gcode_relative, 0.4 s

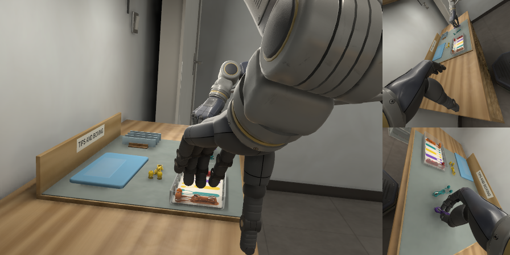R 409 -305 44, 0 1 -100, 50 87 0, 8, tips 15 34 124, 24 57 126, 6 58 125, -10 41 57, -21 41 52. L 349 392 146, 8 -18 -98, -40 89 -20, 96, tips 15 12 123, 21 -106 124, 4 -106 125, -13 -107 122, -28 -104 102. Base. Camera 358 780 313, 10 -97 -21, -99 -11 8

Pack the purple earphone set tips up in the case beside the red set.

T1 G91 G1 X-3.9 Y62.6 Z24.2 A0.0 B-0.4 C7.0 S0.0
